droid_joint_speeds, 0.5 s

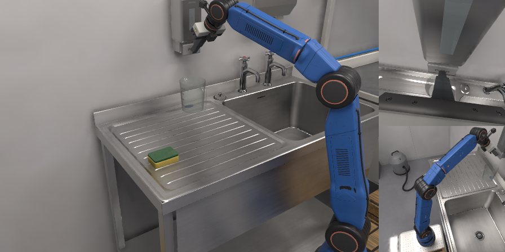R joints 67 9 60 -17 69 23, 499 -789 1184, 1 -71 -71, -100 -1 0, 0. Camera 1292 434 1550, -47 -76 -45, -85 53 -1

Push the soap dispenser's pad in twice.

[0.01, 0.03, -0.04, 0.01, 0.01, -0.01, 1.00]
